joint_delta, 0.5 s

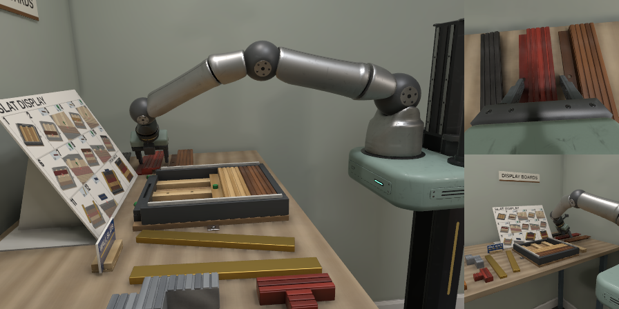R joints -1 70 -26 51 -15 57 -90, 728 -259 873, -1 -61 -79, -100 1 0, 74. Torso joints 526. Base. Camera 598 884 1150, -11 -97 -23, -99 12 -3

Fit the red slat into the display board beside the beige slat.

R500499500502500499500471
